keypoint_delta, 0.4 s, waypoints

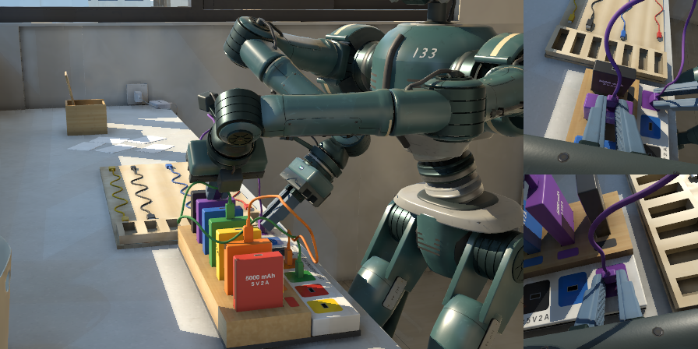R 12 378 1153, -70 69 -20, -26 1 96, 15. L -69 299 1065, -19 69 70, 96 -1 27, 12. Base. Camera 431, 0 25 97, 100 -1 0

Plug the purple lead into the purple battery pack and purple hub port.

R499498500507503486499503514 L501501500512500504484500496 B500500500
